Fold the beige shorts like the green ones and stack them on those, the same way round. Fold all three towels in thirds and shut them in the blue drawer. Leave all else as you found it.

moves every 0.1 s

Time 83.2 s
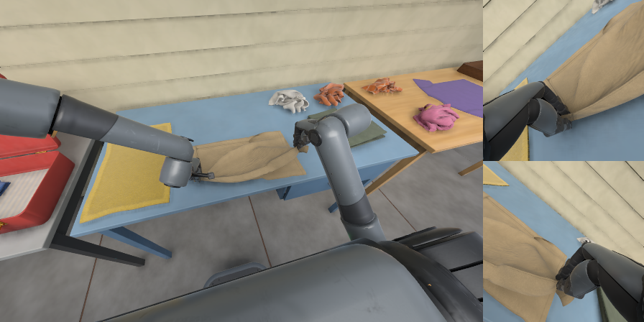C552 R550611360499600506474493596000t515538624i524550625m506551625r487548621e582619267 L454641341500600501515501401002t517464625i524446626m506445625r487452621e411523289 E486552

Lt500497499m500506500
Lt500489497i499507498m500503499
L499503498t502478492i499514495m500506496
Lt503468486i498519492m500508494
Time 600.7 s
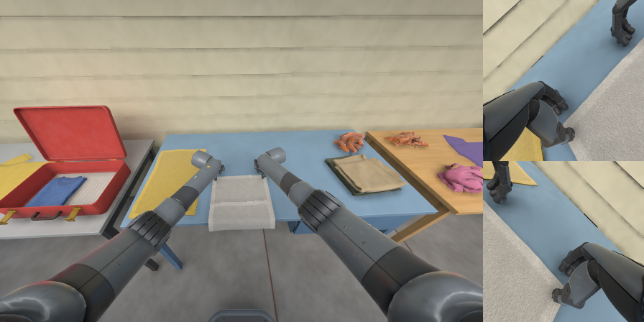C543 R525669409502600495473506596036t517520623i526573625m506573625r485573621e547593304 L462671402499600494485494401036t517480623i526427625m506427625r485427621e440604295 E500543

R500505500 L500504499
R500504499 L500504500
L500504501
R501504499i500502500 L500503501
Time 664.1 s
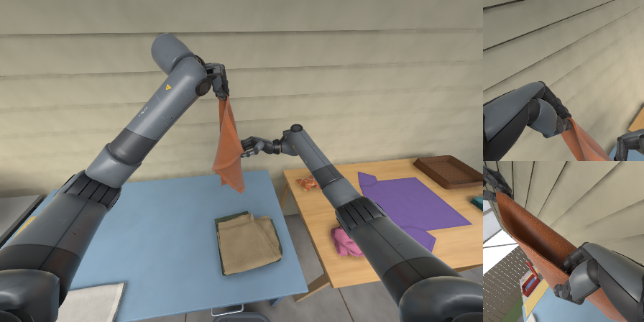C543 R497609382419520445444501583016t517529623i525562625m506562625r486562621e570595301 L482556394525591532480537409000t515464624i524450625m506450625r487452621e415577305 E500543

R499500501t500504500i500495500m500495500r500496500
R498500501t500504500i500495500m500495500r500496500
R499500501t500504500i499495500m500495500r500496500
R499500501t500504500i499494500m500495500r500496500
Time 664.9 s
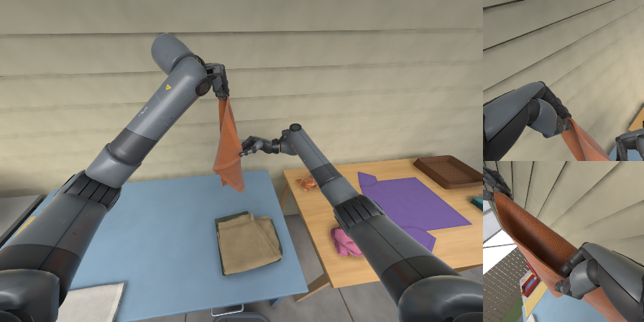C543 R496609383419520446444501583001t517534625i524552626m506552626r487553621e569594302 L482556394525591532480537409000t515464624i524450625m506450625r487452621e415577305 E500543

Rt501516495i499489496m500495497
Rt503527490i499483493m500491495
Rt504534485i498480490m500489494
Ri498480491r500499500
hold
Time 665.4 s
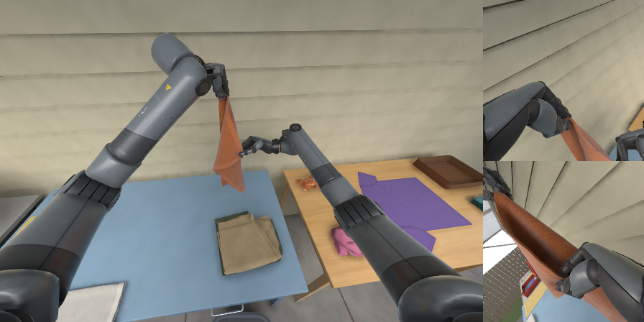C543 R496609383419520446444501583000t517536624i524552625m506551625r487548621e569594302 L482556394525591532480537409000t515464624i524450625m506450625r487452621e415577305 E500543

Rt504532486
hold
hold
hold
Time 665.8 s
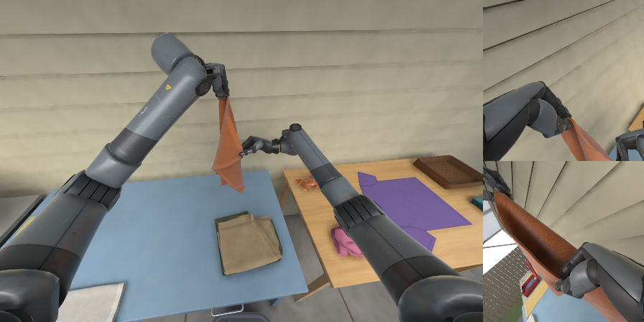C543 R496609383419520446445501583000t516536624i524551625m506551625r487547621e569594302 L482556394525591532480537409000t515464624i524450625m506450625r487452621e415577305 E500543

hold
hold
hold
hold
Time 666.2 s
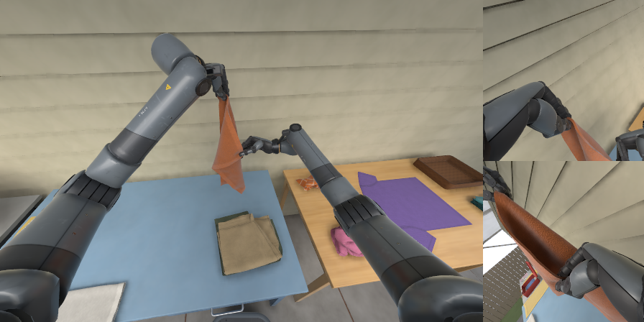C543 R496609383419520446445501583000t516536624i524551625m506551625r487547621e569594302 L482556394525591532480537409000t515464624i524450625m506450625r487452621e415577305 E500543

hold
hold
hold
hold
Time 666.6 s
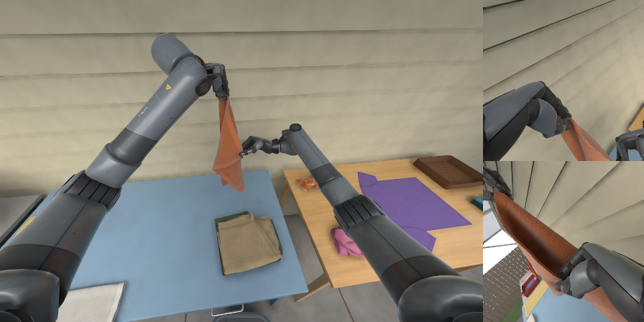C543 R496609383419520446445501583000t516536624i524551625m506551625r487547621e569594302 L482556394525591532480537409000t515464624i524450625m506450625r487452621e415577305 E500543

hold
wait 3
R504498499502500498500 L498500498
R508497499505501496500 L497500495
R512495498507501494500 L495500492500500501500
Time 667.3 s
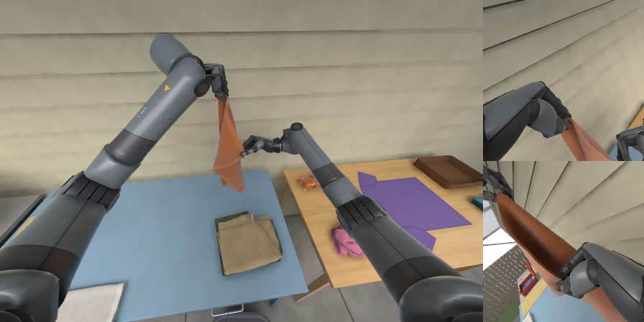C543 R498609383419525447445499584000t516536624i524551625m506551625r487547621e571594301 L481557393525591532480537409000t515464624i524450625m506450625r487452621e414577304 E500543

R515493497509502492500 L493499490
R516491497510502491500 L493500490500500501500
R515490496510502490500 L493501490500499501500
R514489496509503491500 L494500490
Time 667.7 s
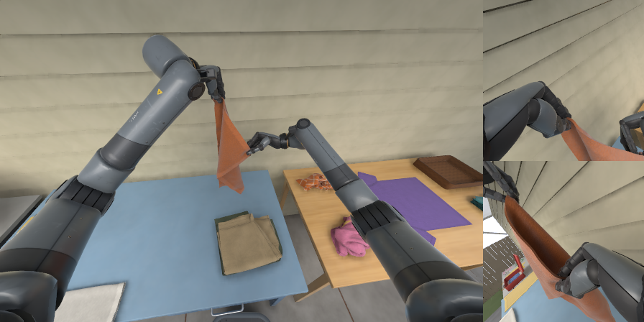C543 R504606382422542454447494585000t516536624i524551625m506551625r487547621e580595298 L478557390523592533480537409000t515464624i524450625m506450625r487452621e411579302 E500543

R514489496509504491500 L493500491500500501500
R514488496509504491500 L493501491
R514485496510505491500 L494501490500500501500
R513484495510505491500 L495500490
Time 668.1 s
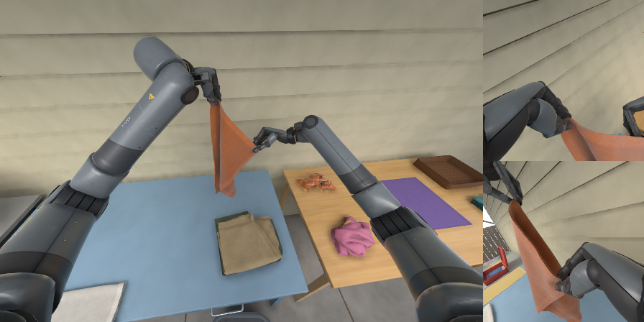C543 R511601381426559467452489587000t516536624i524551625m506551625r487547621e589593293 L475557386522592533480537409000t515464624i524450625m506450625r487452621e408580300 E500543

R512483494509505492500 L495500490500500501500
R512483494509505492500 L494501490
R511482495509505491500 L495501490500499501500
R510482494509505491500 L495502491
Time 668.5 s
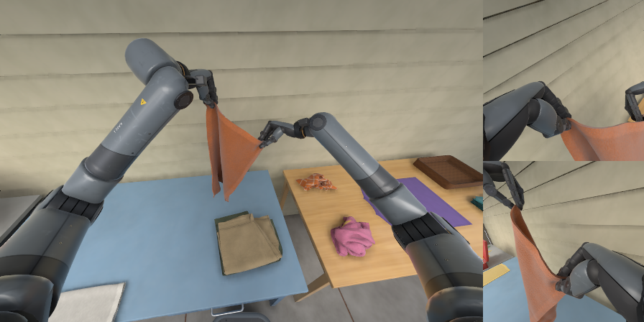C543 R516594379432571482457482589000t516536624i524551625m506551626r487547621e597590289 L473558381521592533480537409000t515464624i524450625m506450625r487452621e406581298 E500543

R509481494509505492500e517487492 L495502491500500501500
R508481493508505492500e515487493 L496501490
R506480492508505491500 L496501489500500501500
R506480491507506491500 L497501489500499501500
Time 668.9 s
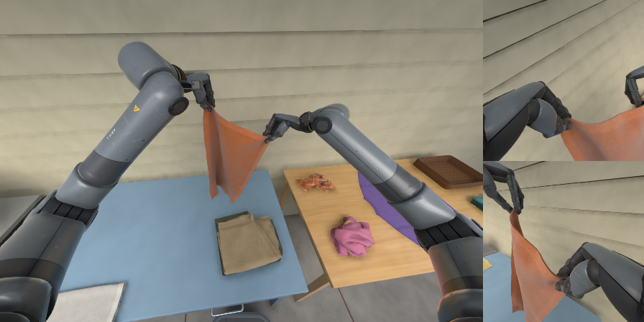C543 R520586377442581497462476589000t516536624i524551625m506551626r487547621e604585285 L471558377520592534480537409000t515464624i524450625m506450625r487452621e403583295 E500543

R505480491507507491500 L497501490
R505480491506508490500 L496502490
R505479490506508490500 L496502489500500501500
R505478490506508491500 L497501489500499501500
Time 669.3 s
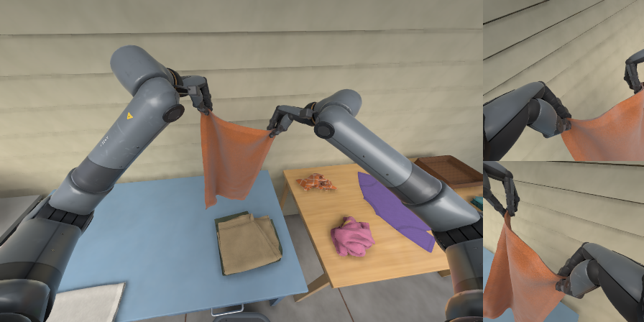C543 R523578373454588511469472591000t516536624i524551625m506551626r487547621e608580284 L469559373519592534480537409000t515464624i524450625m506450625r487452621e401584293 E500543

R505478489506507491500 L497501488500499501500
R504478488506507490500 L498502488
R503477487506508490500 L498502488500500501500
R502477487506508490500 L498502488500499501500
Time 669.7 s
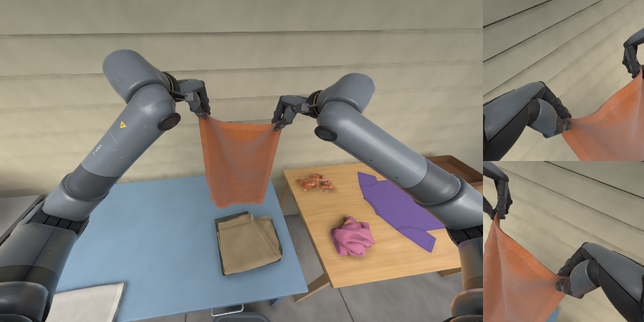C543 R526568369469592525475467591000t516536624i524551625m506551626r487547621e610575284 L468560368517592534481537409000t515464624i524450625m506450625r487452621e399585291 E500543

R502477488506507491500 L498502489500499501500
R501481490504505493500 L498502491
R500486492503504495500 L499501493
R501492496
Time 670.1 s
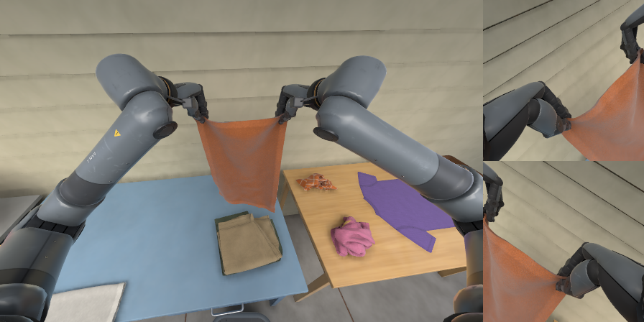C543 R527560365481592534480463591000t516536624i524551625m506552626r487547621e610570286 L468561364516592535481537409000t515464624i524450625m506450625r487452621e398586289 E500543

R501498499500501499500
R500500500500500499500
L500500500
hold
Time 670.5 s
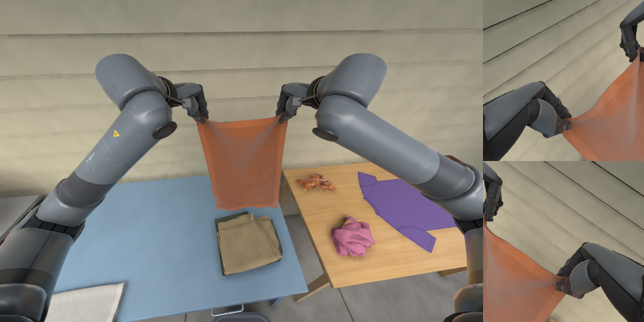C543 R527559364483592534480463590000t516536624i524551625m506552626r487547621e610569286 L468561363516593534481537409000t515464624i524450625m506450625r487452621e398586289 E500543

hold
hold
hold
hold
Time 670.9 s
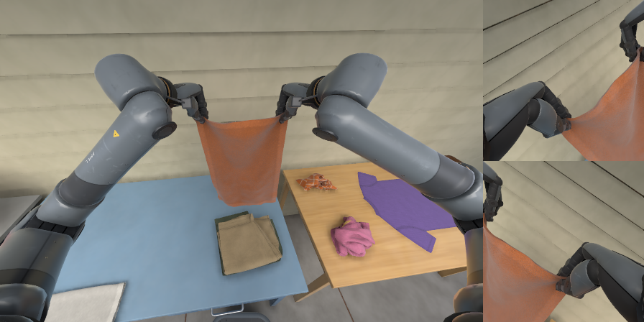C543 R527559364483592534480462590000t516536624i524551625m506552626r487547621e610569286 L468561363516593534481537409000t515464624i524450625m506450625r487452621e398586289 E500543

hold
hold
hold
hold
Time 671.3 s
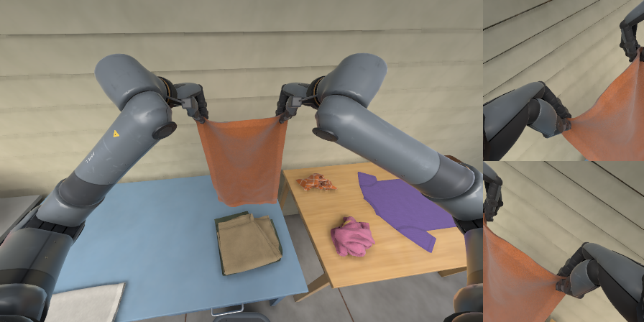C543 R527559364483592534480463590000t516536624i524551625m506552626r487547621e610569286 L468561363516593534481537409000t515464624i524450625m506450625r487452621e398586289 E500543

hold
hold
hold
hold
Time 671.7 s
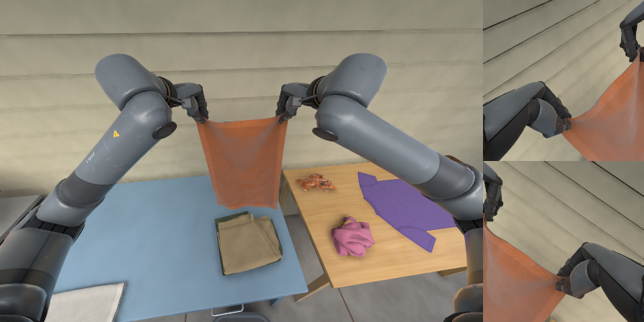C543 R527559364483592534480463590000t516536624i524551625m506552626r487547621e610569286 L468561363516593534481537409000t515464624i524450625m506450625r487452621e398586289 E500543

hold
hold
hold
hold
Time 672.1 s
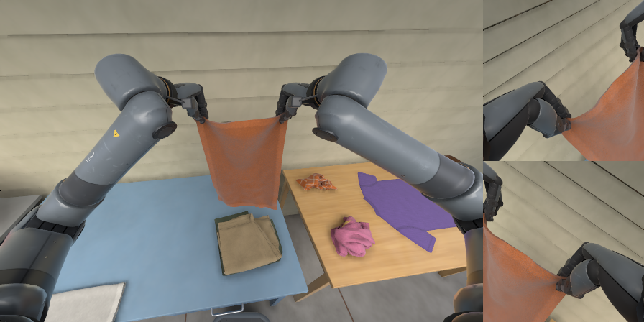C543 R527559364483592534480463590000t516536624i524551625m506552626r487547621e610569286 L468561363516593534481537409000t515464624i524450625m506450625r487452621e398586289 E500543

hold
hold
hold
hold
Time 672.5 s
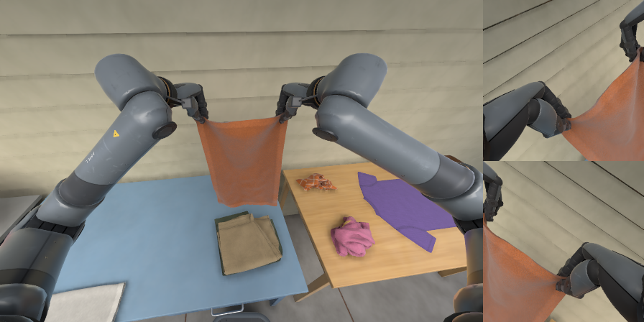C543 R527559364483592534480463590000t516536624i524551625m506552626r487547621e610569286 L468561363516593534481537409000t515464624i524450625m506450625r487452621e398586289 E500543

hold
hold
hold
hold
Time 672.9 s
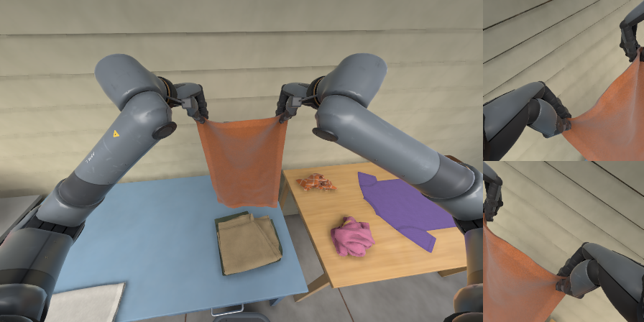C543 R527559364483592534480463590000t516536624i524551625m506552626r487547621e610569286 L468561363516593534481537409000t515464624i524450625m506450625r487452621e398586289 E500543

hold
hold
B499500495
B497500486
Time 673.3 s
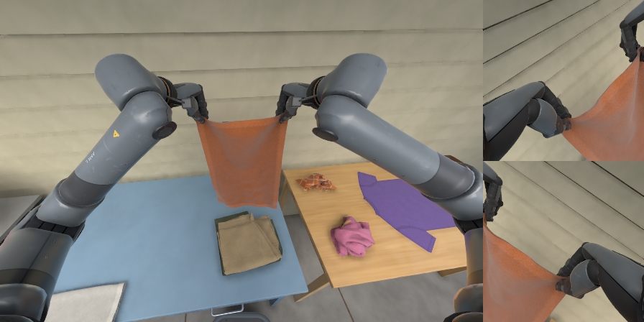C543 R527559364483592534480463590000t516536624i524551625m506552626r487547621e610569286 L468561363516593534481537409000t515464624i524450625m506450625r487452621e398586289 E500543

B495500474
R503499498 L503499498 B492500464
L504499498 B490500454
B489501446
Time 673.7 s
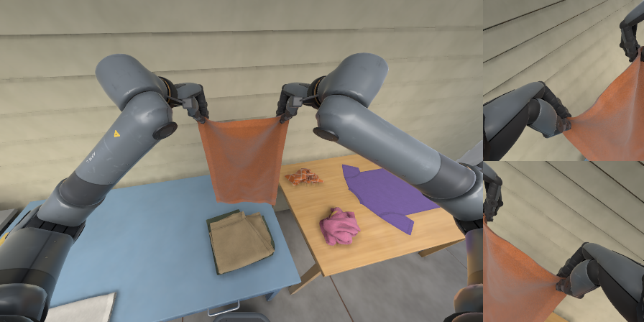C543 R527559364483592534480463591000t515536624i524551625m506552626r487547621e611569286 L468561363516593534481537409000t515464624i524450625m506450625r487452621e399586289 E500543

R502499498 B488501438
B486501433
L500500500 B484501428
B484501424
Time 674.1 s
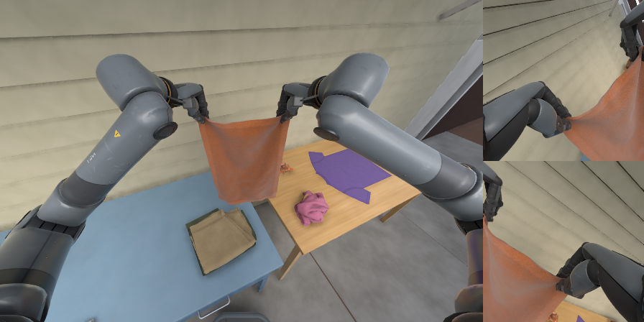C543 R527559364483592534480463591000t515536624i524551625m506552626r487547621e610569285 L468561363516593534481537409000t515464624i524450625m506450625r487452621e398586289 E500543

L501499498501500500500 B483501421
R501499498 B483501421
B483501421
B484501422
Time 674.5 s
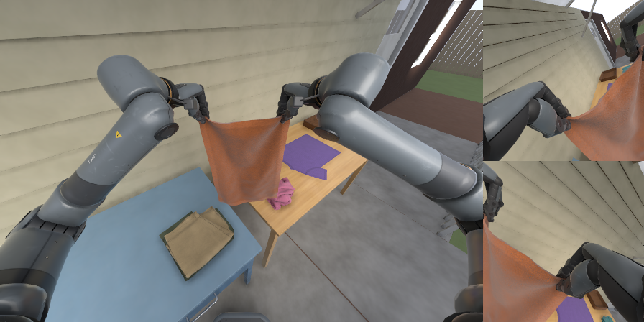C543 R527559364483592534480463590000t515536624i524551625m506552626r487547621e610569286 L468561364516592535481538409000t515464624i524450625m506450625r487452621e398586289 E500543

B484501425
B485501431
B487501437
L499499499 B489501445
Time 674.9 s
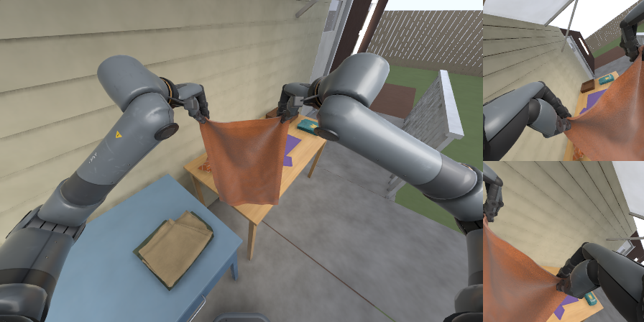C543 R527559364483592534480462590000t514536624i524551625m506552626r487547621e610569286 L468561364516592535481538409000t515464624i524450625m506450625r487452621e398586289 E500543

L498500500 B490501453
R498501501 B492501463
B494501474
R497500501 L497500500 B496500483
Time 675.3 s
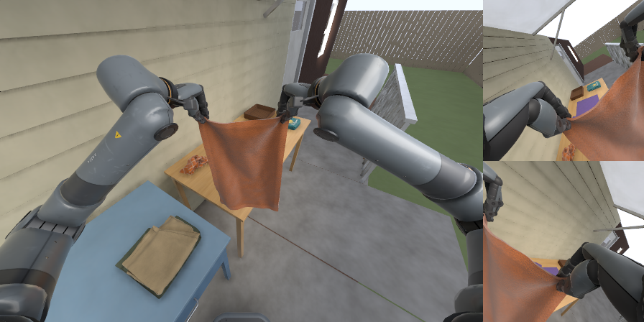C543 R527559364483592534480462590000t514537624i524550625m506552626r487547621e610569286 L468561364516592535481538409000t515464624i524450625m506450625r487452621e398586289 E500543

B497500493
B492500499
R498500500 B480500501
L499498497 B466500501
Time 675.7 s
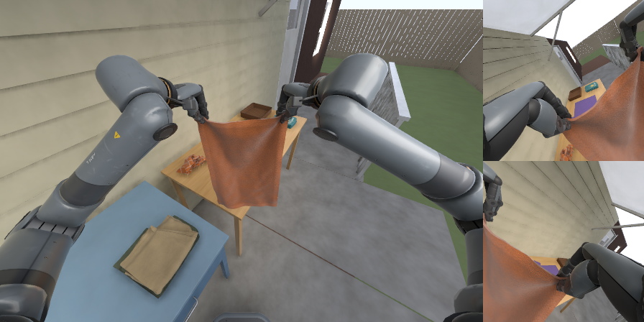C543 R527560364483593534480463591000t514537624i524550625m506552626r487547621e610569284 L468562363516593534481537409000t515464624i524450625m506450625r487452621e398586286 E500543

B453500501
B445500501
B441500501
L500497492 B441500501
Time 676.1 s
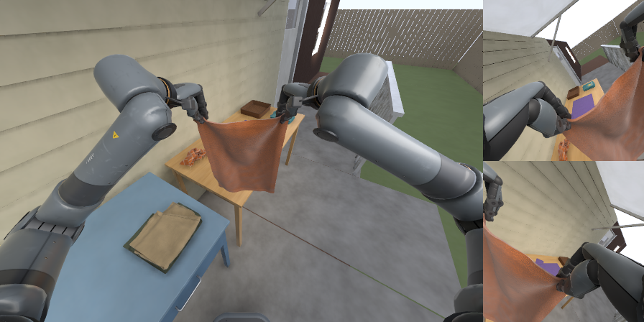C543 R527559364483592534480463590000t514537624i524550625m506552626r487547621e610569286 L468561363516592535481538409000t515464624i524450625m506450625r487452621e398586289 E500543

B445500501
R500503508 B454500500
B466500500
B480500500
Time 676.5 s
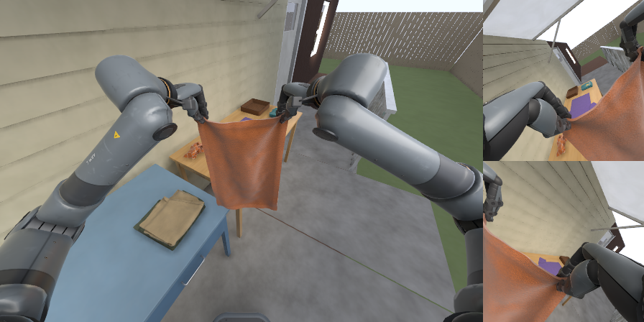C543 R527559364483592535480462590000t514537624i524550625m506552626r487547621e610569288 L468560364516592535481538409000t515464624i524450625m506450625r487452621e398587290 E500543

B492500501
B498500506
B498500515
B496500526
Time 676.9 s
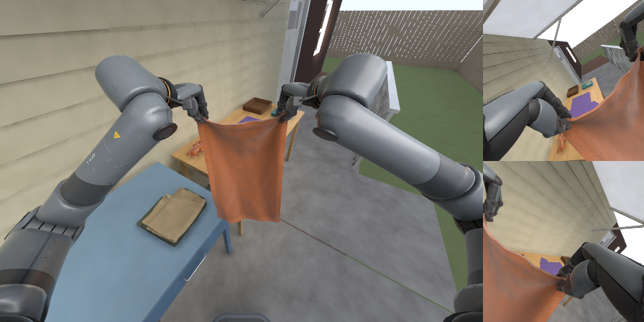C543 R527560364483592534480463590000t514537624i524550625m506552626r487547621e610569286 L468561363516592535481538409000t515464624i524450625m506450625r487452621e398586288 E500543

R497499498 L497499498 B495500536
B493500545
B491500553
B490500559
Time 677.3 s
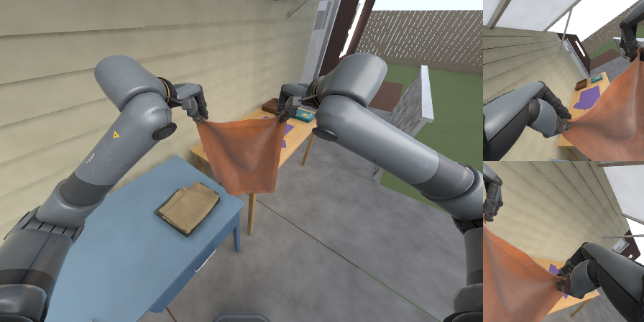C543 R527559364483592534480463590000t514536624i524551625m506552626r487547621e610569286 L468561364516592535481538409000t515464624i524450625m506450625r487452621e398586289 E500543

R499500500 B489499565
L500500500500499500500 B488499571
B487499577
L498499498500500500500 B487499579
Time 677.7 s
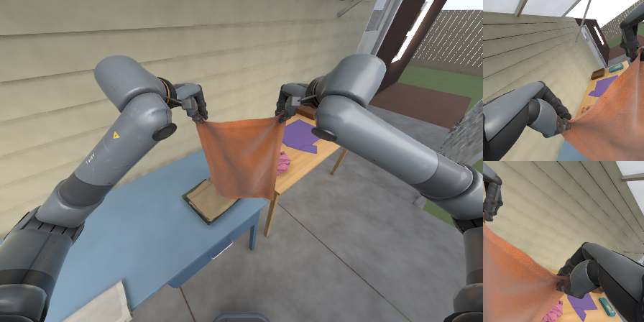C543 R526560364483592534480463591000t514536624i524551625m506552626r487547621e609569286 L467561363516592535482538409000t515464624i524451625m506450625r487452621e398586288 E500543

B486499582
B486499583
R500499499 B486499583
B486499581
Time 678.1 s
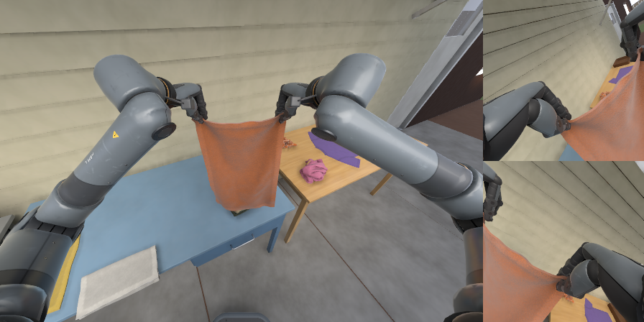C543 R526559364483592534480463590000t515537624i524551625m506552626r487547621e610569287 L467561363516592535482537409000t515463624i524451625m506450625r487452621e398586289 E500543

B487499578
B487499575
B488499570
B489499564
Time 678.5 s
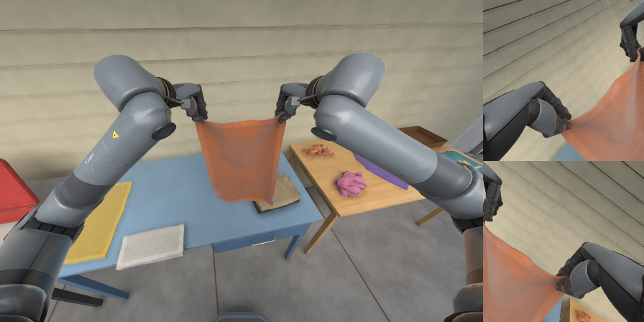C543 R526559364483592534480463591000t515537624i524551625m506552626r487547621e610569287 L467561363516592535482537409000t515463624i524451625m506450625r487452621e398586289 E500543

B490499557
R502500500 L502500500 B492499548
R503500500 L503500500 B493500541
B494500532
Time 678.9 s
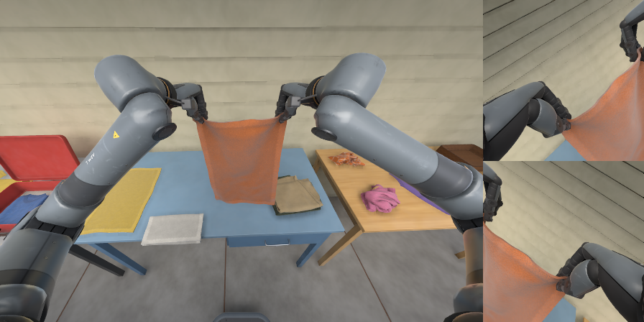C543 R526559364483592534480463590000t515537624i524551625m506552626r487547621e610569287 L467561363516592535482538409000t515463624i524451625m506450625r487452621e398587289 E500543

B496500523
L502499500 B498500513
R502500500
hold
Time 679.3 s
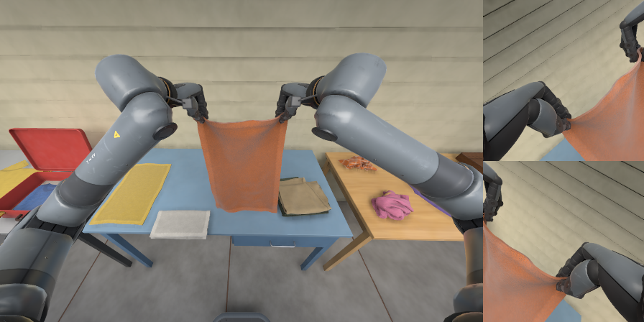C543 R527559364483592534480463590000t515537624i524551625m506552626r487547621e610569287 L468561363516592535482538409000t515463624i524451625m506450625r487452621e399586289 E500543

hold
L501500500
hold
hold
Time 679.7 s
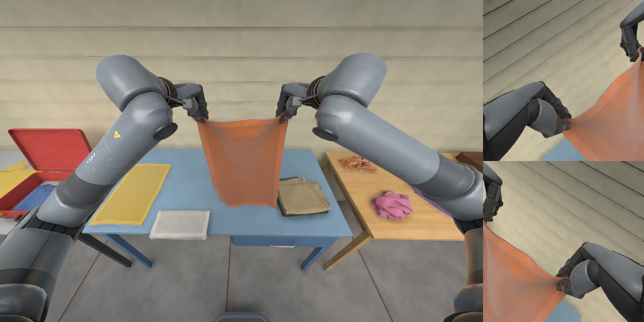C543 R527559364483592534480463590000t515537624i524551625m506552626r487547621e610569286 L468561363516592535482537409000t515463624i524451625m506450625r487452621e398586289 E500543

hold
hold
hold
hold
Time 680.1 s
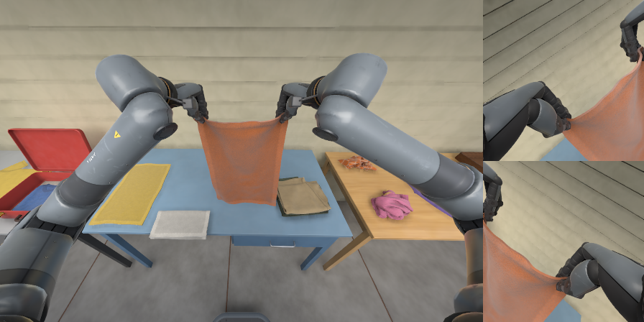C543 R527559364483592534480463590000t515537624i524551625m506552626r487547621e610569286 L468561364516592535482538409000t515463624i524451625m506450625r487452621e398586289 E500543

hold
hold
hold
hold
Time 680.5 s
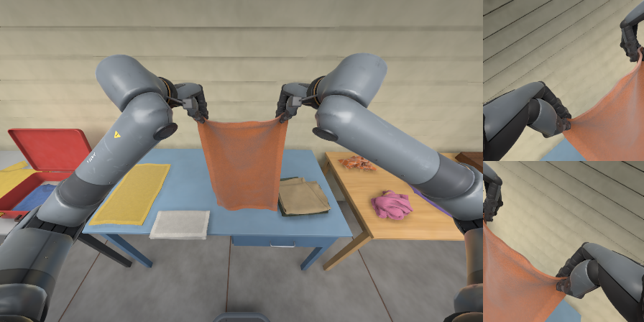C543 R527559364483592534480463590000t515537624i524551625m506552626r487547621e610569286 L468561364516592535482538409000t515463624i524451625m506450625r487452621e398586289 E500543

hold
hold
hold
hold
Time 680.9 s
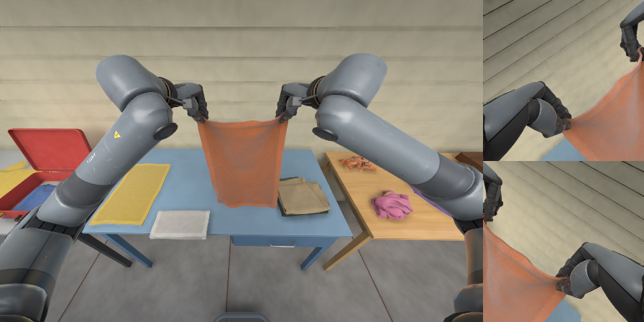C543 R527559364483592534480463590000t515537624i524551625m506552626r487547621e610569286 L468561364516592535482537409000t515463624i524451625m506450625r487452621e398586289 E500543

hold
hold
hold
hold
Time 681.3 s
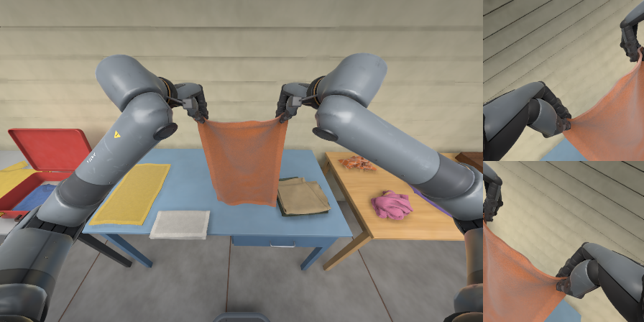C543 R527559364483592534480463590000t515537624i524551625m506552626r487547621e610569286 L468561364516592535482538409000t515463624i524451625m506450625r487452621e398586289 E500543

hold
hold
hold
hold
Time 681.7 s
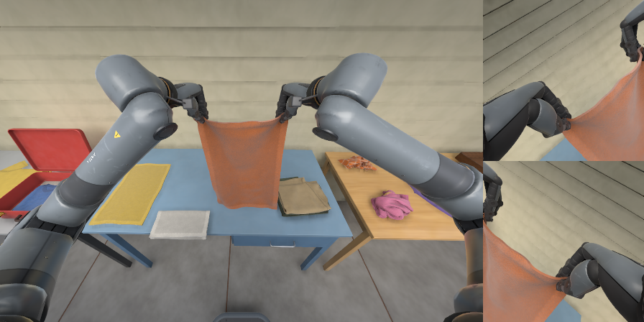C543 R527559364483592534480463590000t515537624i524551625m506552626r487547621e610569286 L468561364516592535482537409000t515463624i524451625m506450625r487452621e398586289 E500543

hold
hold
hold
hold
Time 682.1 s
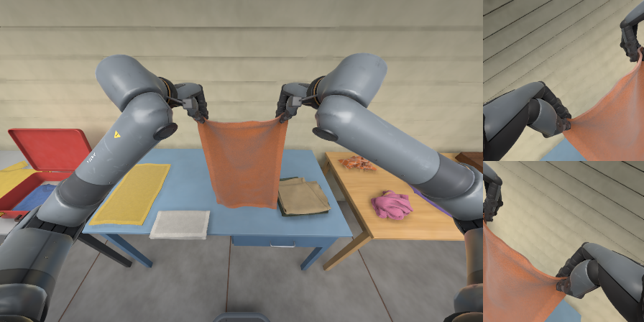C543 R527559364483592534480463590000t515537624i524551625m506552626r487547621e610569286 L468561364516592535482537409000t515463624i524451625m506450625r487452621e398586289 E500543

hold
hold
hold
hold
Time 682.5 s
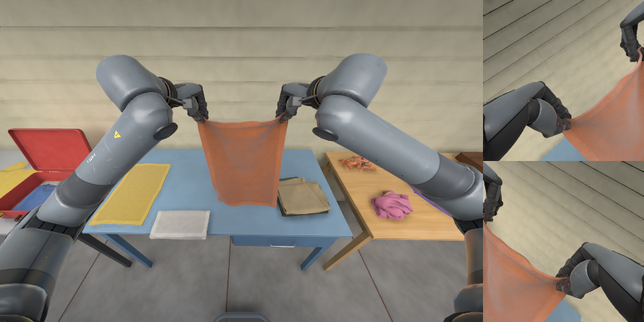C543 R527559364483592534480463590000t515537624i524551625m506552626r487547621e610569286 L468561364516592535482538409000t515463624i524451625m506450625r487452621e398586289 E500543

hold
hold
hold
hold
